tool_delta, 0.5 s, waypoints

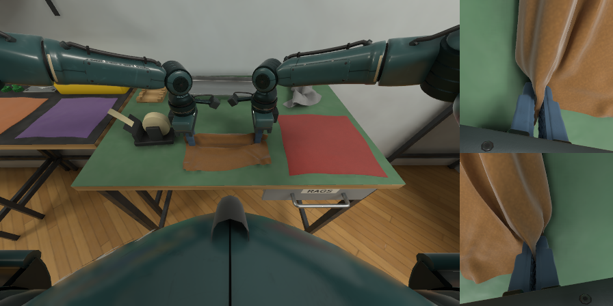R 92 390 391, 0 100 -1, 0 1 100, 3. L -124 389 380, 0 100 1, -1 1 -100, 7. Base. Head 0 50. Camera 1226, 0 77 64, 100 0 0

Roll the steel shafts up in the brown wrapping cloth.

R500500487500500500497 L500500487499499499499 B500500500 E501500
